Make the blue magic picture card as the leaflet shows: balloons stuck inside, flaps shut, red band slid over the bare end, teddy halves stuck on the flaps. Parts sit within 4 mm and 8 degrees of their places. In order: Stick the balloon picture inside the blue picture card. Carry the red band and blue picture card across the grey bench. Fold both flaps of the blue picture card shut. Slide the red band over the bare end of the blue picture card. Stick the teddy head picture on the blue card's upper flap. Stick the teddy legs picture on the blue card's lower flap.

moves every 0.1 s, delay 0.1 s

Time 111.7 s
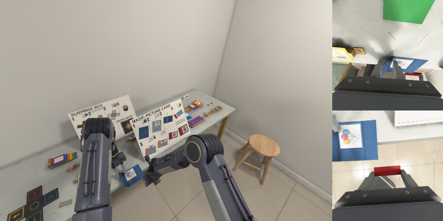C538 R479708346484597520579500561075e529588312 L434704350532585458579500561030e439591334

L501501499
L501504499
hold
hold
hold
hold
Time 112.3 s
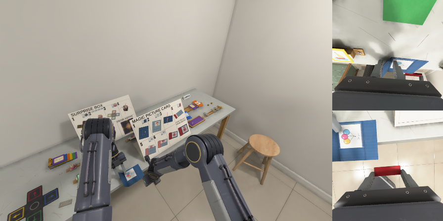C538 R479708346484597520579500561075e529588313 L434705351532585458579500561030e439592335

hold
R494499510500502500500
R489498519500504500500
R491493516
R496488505
R498485499
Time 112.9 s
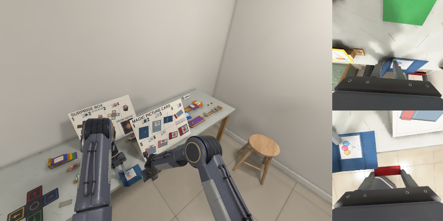C538 R475707352485597521581500559075e529592314 L434705351532585458579500561030e439592334

R497485496
R494487495
R492489494
R491493493
R490495492
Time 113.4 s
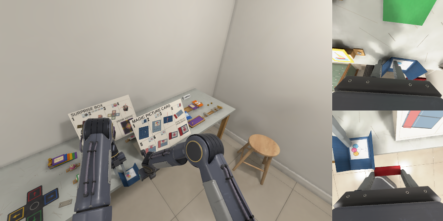C538 R473701350485597521581500558075e529588312 L434705351532585458579500561030e439592335

R490499491
R491502492
R493505493
R494506494
R497506496
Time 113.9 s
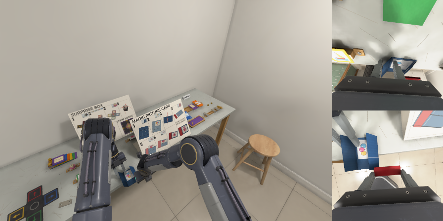C538 R468702347485597521581500558075e525587310 L434705351532585458579500561030e439592335

R497506499
R492504510
R486502520
R485502523
R488503519
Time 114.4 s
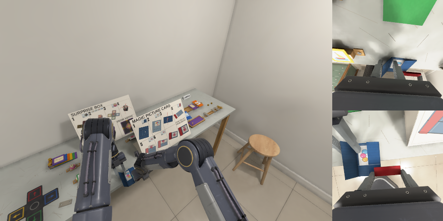C538 R463704352485597521581500559075e523593312 L434705351532585458579500561030e439592335

R492502511
hold
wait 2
L501501498500500500500
hold
hold
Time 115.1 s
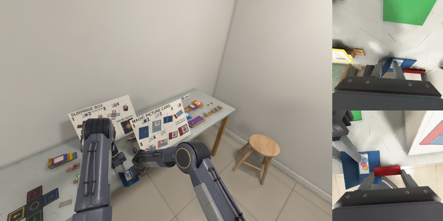C538 R460705356484597521581501559075e521598313 L434705351532585458579500561030e439592335

L501497498
L502493499500500500490
L505488502500502500500
L509486505500505500500
L511490506
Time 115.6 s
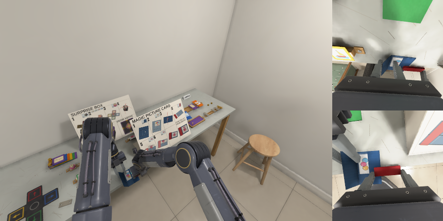C538 R460705356484597521581501559075e522598313 L434703351533585458579500561030e439590334

L512495507
L511499506
L511501506
L510503505
L508505504
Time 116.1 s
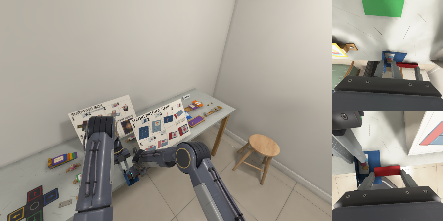C538 R460705356484597521581500558075e521598313 L440700355531585457582500558020e443590334

L507506503
L506507502
L504507502
R502500496 L501506500
R507497486500501499500 L500503499
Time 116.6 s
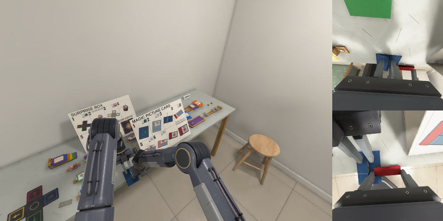C538 R460705356484597521581500558075e521598313 L443704357531585457582500558020e444593336

R511494473
R510495462e496474488
R505499458e490479486
R492505463e481491486
R480507474e477502488
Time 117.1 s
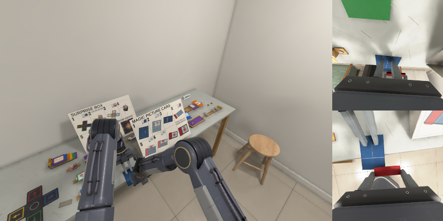C538 R464704342485597521582500558075e519588308 L443704357531585457582500558020e444594336

R483506486e485506494
R493502494e494504498
Re501501501
hold
hold
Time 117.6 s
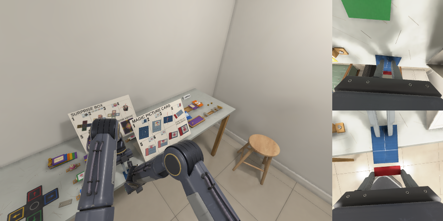C538 R458706335485597521582500558075e513588305 L443704357531585457582500558020e444594336

hold
R498499501500502500500
R496499502500503500500
R495499504
R495499506
R497499505
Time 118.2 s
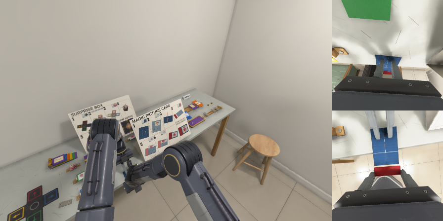C538 R456706337486597521583500556075e512590305 L443704357531585457582500558020e444594336

hold
hold
hold
R498499504
R494499509
R492500512
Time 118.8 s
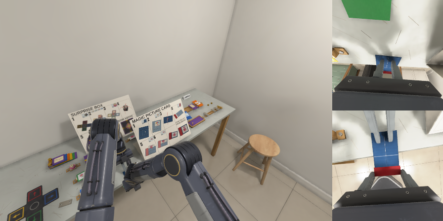C538 R455706339486597521583500556075e512591306 L443704357531585457582500558020e444594336

R492500512
R496499507
R499498502501500501500
R500498499
hold
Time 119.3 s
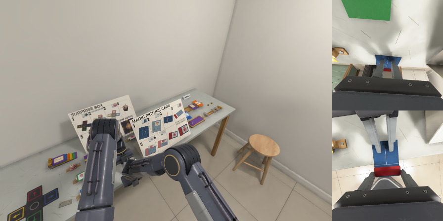C538 R452706343486597521583500556075e512595307 L443704357531585457582500558020e444594336

hold
L500494498
R500498500 L500486500
R496496503 L496476506
R491495506 L491469513
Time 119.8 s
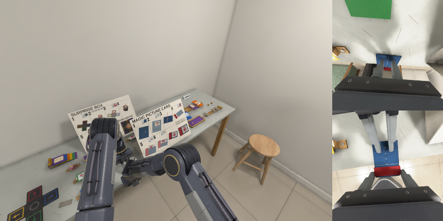C538 R452705343485596522583500556075e512595307 L443702357531585457582500558020e444592335

R486496510 L485467522
R483498512 L482470527
R483501512 L487481519
R486503509500500500514
R492502505
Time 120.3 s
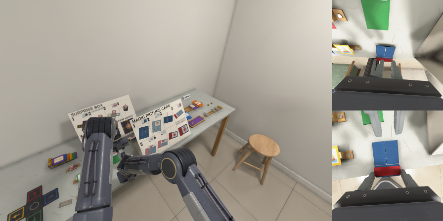C538 R445705348486597522583500556075e510601307 L436688367531585457582500558020e442590334

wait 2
L501499499
hold
R501499499
hold
R501497499
R501487499
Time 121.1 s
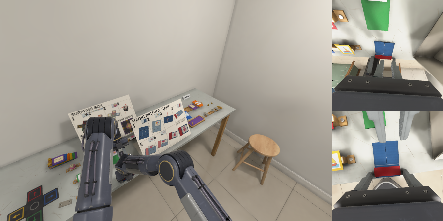C538 R443705350486597522583500556089e508604307 L436688367531585457582500558020e441590334

R501475499
R500464499
R500462499
R500473499
hold
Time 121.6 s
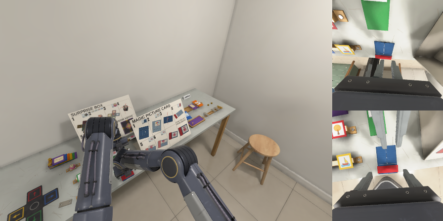C538 R443693350485596522583500556089e511595306 L436688367531585457582500558020e441590334

hold
hold
hold
B501500501
B507500511
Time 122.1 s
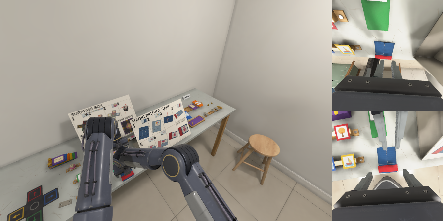C538 R443690350486597522583500556089e511594306 L436688367531585457582500558020e441590334

R501499499 B519499528
B531499546
B539499556
B539499557
B534499549
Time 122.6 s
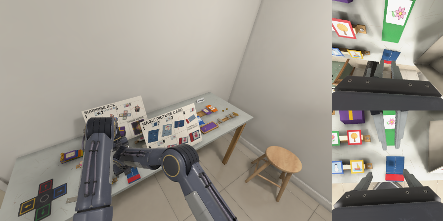C538 R443690350486597521583500556089e512594304 L436688367531585457582500558020e443591333

B524499536
B511499517
B509498516
B518495529
B531492547
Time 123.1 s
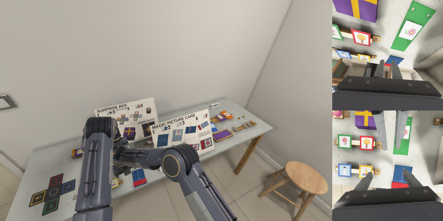C537 R443690350486596522583500556089e512594306 L436688367531585457582499558020e442590335

B538491556
B540491558
B532492548
B521494533
B510497516
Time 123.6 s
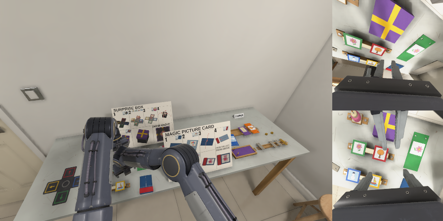C538 R442691350486597521583500556089e511594304 L436688366531585457582500558020e442590333

B509496516
B518491530
B529485549
B535482557
B535482557
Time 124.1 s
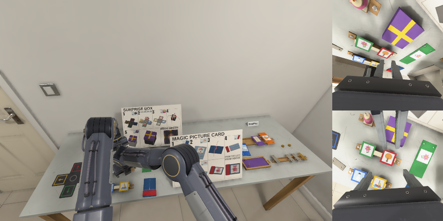C538 R443690351486597522583500556089e512594305 L436688367531585457582500558020e443591335

B529485547
B519490531
B509495516
B508493517
B516486532
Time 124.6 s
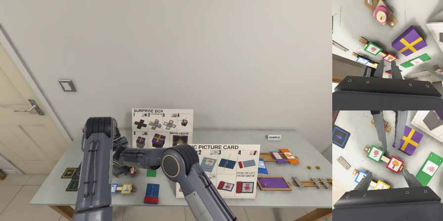C538 R442690350486597522583500556089e511594305 L436688367531585457582500558020e441590333

B527477550
B531474558
B530475556
B525479547
B515487529
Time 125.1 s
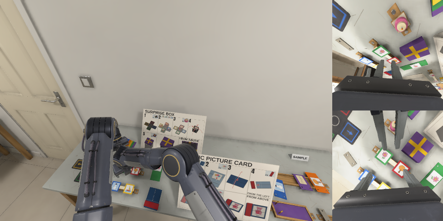C538 R442690350485597522583500556089e511594304 L436688367531585457582500558020e441591334

B507493516
B507491518
B513482534
B520473550
B524469558
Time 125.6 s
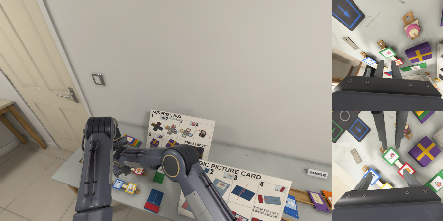C537 R443690350486597522583500556089e512594305 L437688367531585457582500558020e443590335

B524470556
B519476546
B511485528
hold
hold
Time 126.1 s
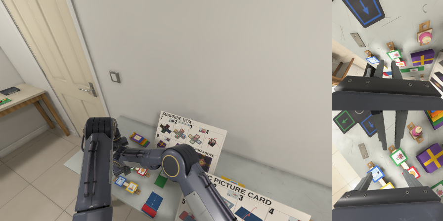C538 R442690350486597522583500556089e510594305 L435688367531585457582500558020e440590334

hold
hold
hold
hold
hold
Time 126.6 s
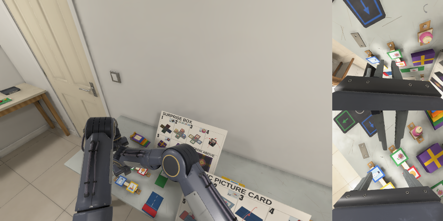C538 R443690350486597522583500556089e511594306 L436688367531585457582500558020e441590334

hold
R524499502499512499496
R547499504498525499500
R564498506497534499500
R568499506496537499500
R569499506496537499496
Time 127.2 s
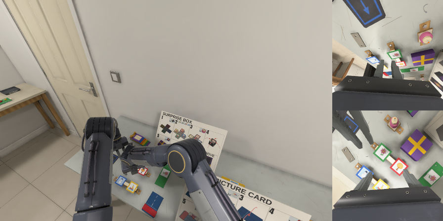C538 R455690352491597522594500535089e516587306 L436688367531585457582500558020e442590334

R570499506496538499500
R570499506496538500496
R571499505496539501500e530489505
R570499505497538501496e532491506
R568499505497538501500
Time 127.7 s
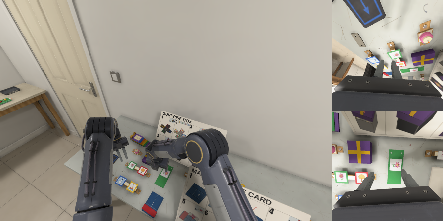C538 R493690356506599515593500463077e530577307 L436688367531585457582500558020e441590334

R566499504497537502496
R566499502497537503500
R567499496498536503496
R566499489498535503500
R565499481499534503496
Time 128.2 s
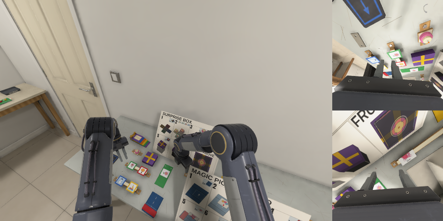C538 R524690358508600506555500416065e546573308 L436688367531585457582500558020e441590334

R563500475499533503500
R560500468499530502496
R556500464500527502500e534487486
R556500460500526502496
R554500460500525503500
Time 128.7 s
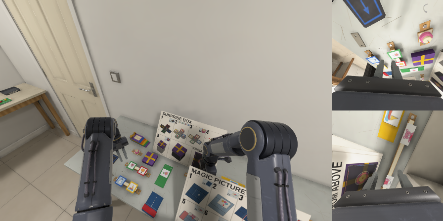C538 R559690345504600500496500400057e563566302 L436688367531585457582500558020e441591334

R551500462500524502496
R544500467501521502500
R527500479501513501496
R510500492500505500500
hold
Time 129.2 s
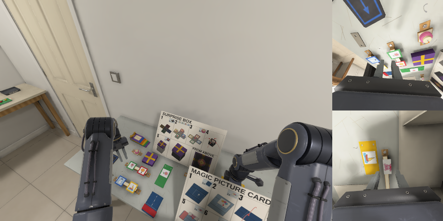C538 R582691329500600500459500409045e578562294 L436688367531585457582500558020e441591335

hold
hold
hold
R500515500500500500497
R499530501
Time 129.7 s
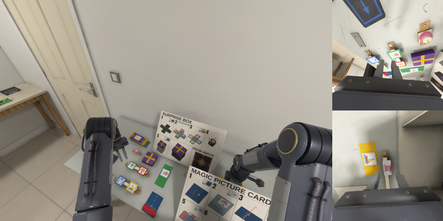C538 R582691329500600500458500409045e578562295 L436688367531585457582500558020e441591334

R499531501
R500520500
R500509499
hold
hold
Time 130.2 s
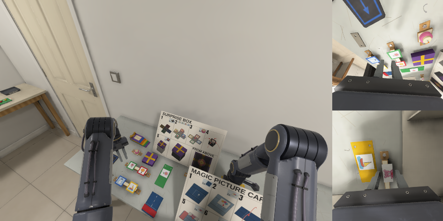C538 R582702329500600499458500409042e578570302 L436688367531585457582500558020e441591334

R500499499500500500496
hold
R500499499501500500496
hold
R501499499500500500496
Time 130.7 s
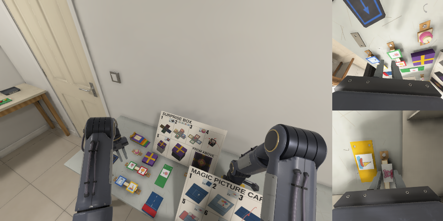C538 R582702329500600500458500409034e578570302 L436688367531585457582500558020e441591334

hold
R500500499500500500496
hold
R500500500500500500497
hold
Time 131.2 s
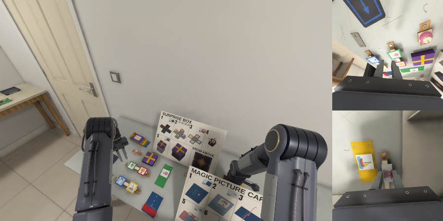C538 R582702329500600500458500409028e578570302 L436688367531585457582500558020e441591334

hold
hold
R497481501500499500500
R491464504500498500500
R474467515501495500500e484481488
